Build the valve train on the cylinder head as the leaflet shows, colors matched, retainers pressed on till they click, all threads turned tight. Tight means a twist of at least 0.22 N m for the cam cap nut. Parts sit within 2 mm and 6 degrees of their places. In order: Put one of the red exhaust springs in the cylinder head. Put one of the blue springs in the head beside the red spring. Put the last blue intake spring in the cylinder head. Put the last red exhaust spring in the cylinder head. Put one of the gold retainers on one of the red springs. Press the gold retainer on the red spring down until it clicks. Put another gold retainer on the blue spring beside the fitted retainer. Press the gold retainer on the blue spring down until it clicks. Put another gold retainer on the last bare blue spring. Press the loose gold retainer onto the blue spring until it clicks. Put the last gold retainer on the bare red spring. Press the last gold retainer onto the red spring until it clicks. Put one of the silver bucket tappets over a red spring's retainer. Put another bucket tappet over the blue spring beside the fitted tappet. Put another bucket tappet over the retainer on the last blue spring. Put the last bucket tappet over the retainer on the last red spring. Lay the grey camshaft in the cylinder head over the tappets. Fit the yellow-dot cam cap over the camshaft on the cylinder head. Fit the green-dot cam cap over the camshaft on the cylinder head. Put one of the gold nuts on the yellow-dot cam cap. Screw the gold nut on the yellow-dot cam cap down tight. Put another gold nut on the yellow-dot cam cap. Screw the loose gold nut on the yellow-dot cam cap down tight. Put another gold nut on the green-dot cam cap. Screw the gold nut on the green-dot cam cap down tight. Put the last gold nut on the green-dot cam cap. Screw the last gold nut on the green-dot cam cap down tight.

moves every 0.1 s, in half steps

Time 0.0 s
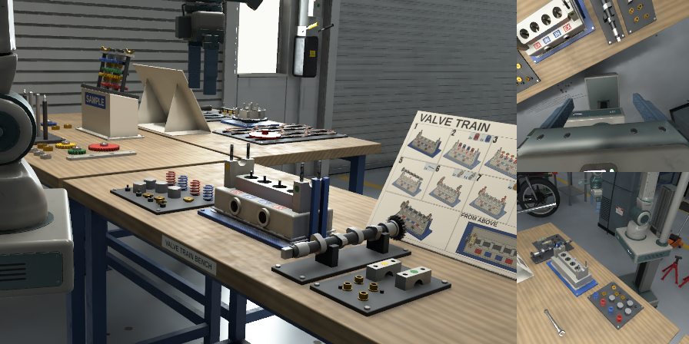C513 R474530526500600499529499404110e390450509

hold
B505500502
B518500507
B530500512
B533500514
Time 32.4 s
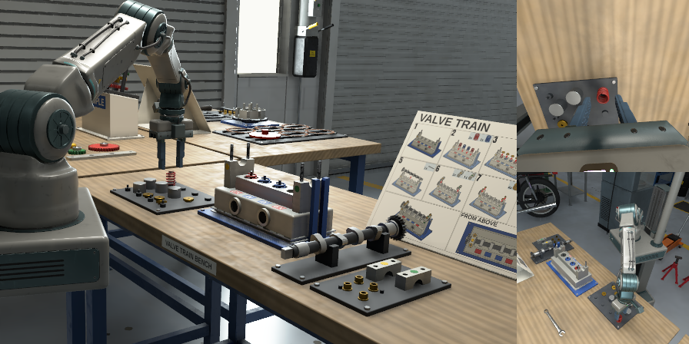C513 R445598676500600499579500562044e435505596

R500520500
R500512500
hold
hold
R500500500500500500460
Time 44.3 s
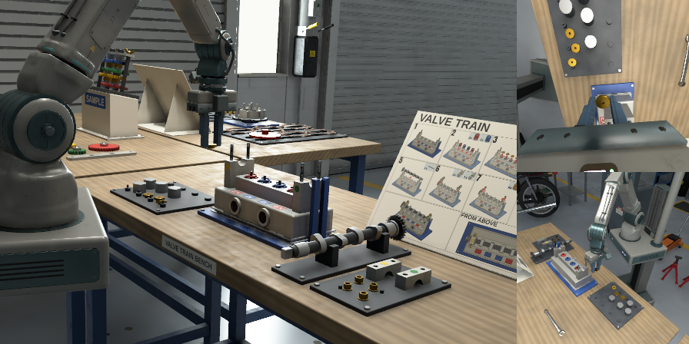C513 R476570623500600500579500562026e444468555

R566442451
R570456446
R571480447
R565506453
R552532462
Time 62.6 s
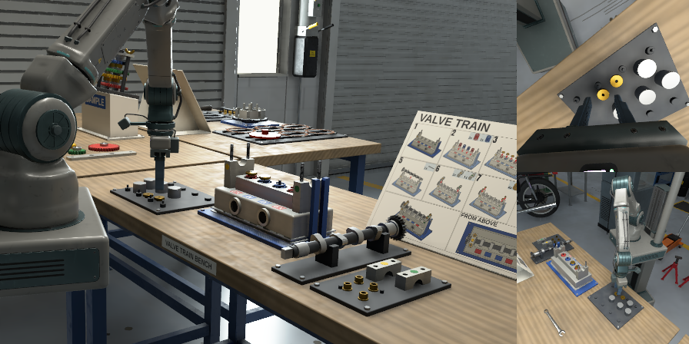C513 R442601635500600499486501599042e443480572

R500514500
R501528502
R501530502
R500524500
R502516499
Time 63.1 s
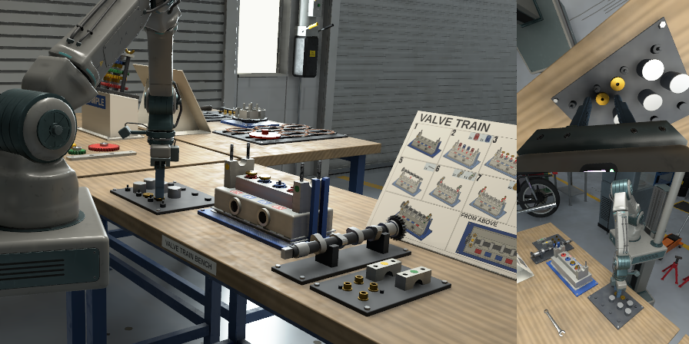C513 R442606635500600499486501599042e444483575

R502510499
R500506500
R499504498
hold
hold
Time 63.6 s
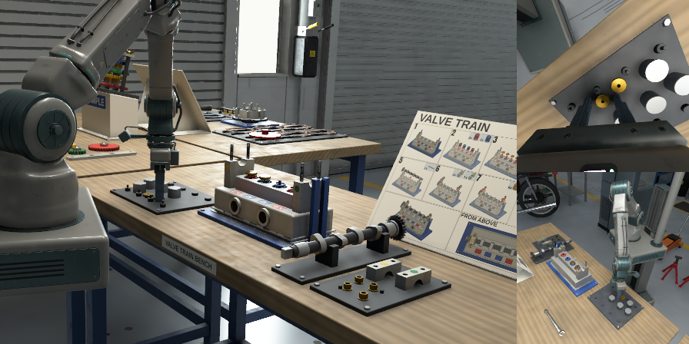C513 R442608635500600499486501599042e444484576

R500498500500500500460
R500498500500500500460
R500500500500500500470
hold
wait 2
R500480500
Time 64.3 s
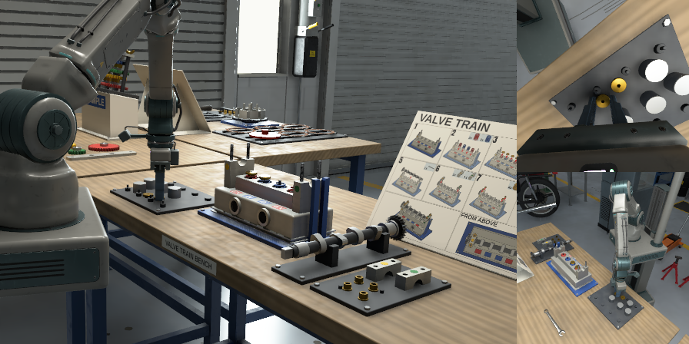C513 R442608635500600499486501599025e444484576

R502458499
R504442495500502500500
R509434492500504500500
R525426484500510500500
R540420474500516500500
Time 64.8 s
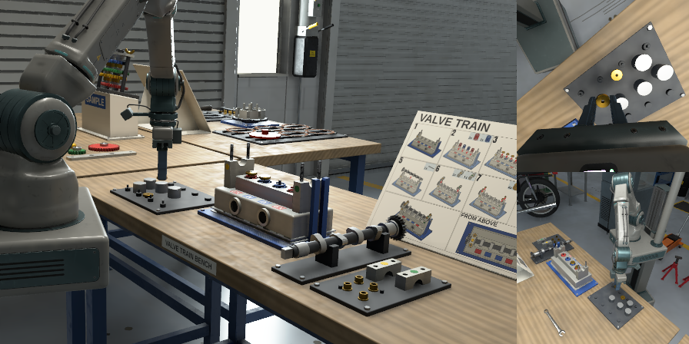C513 R445592633500600500490500599025e442475567

R553420464500522500500
R558424458498526501500
R565430453498528501500
R573438451500530500500
R578446447500532500500
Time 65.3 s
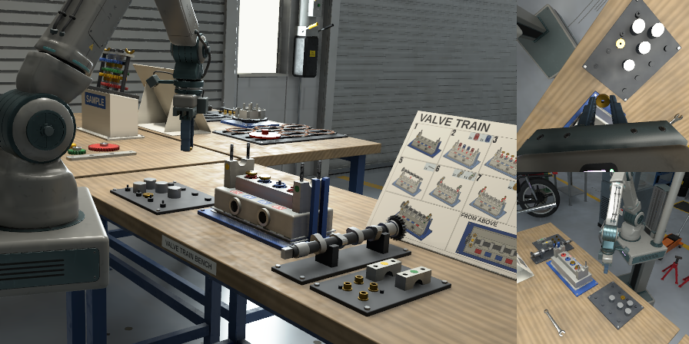C513 R462572622500600500515500599025e441465551

R580454446500534500500
R583464444498536501500
R586472442497536499500
R588482441499536498500
R589492438500538500500
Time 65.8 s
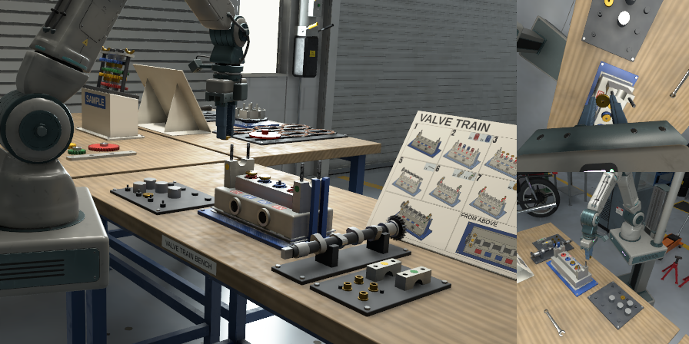C513 R485563606500600499547501588025e443462541

R589506438500538500500e521508489
R588518441500536500500
R584532446499534498500
R576542448499532498500
R559550459500524500500
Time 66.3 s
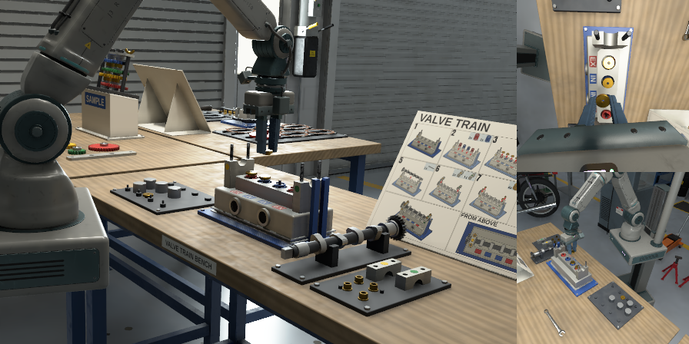C513 R508569590499600499573501568025e451466539

R539550472500516500500
R522542486499510498500
R507532496
R500518500
hold
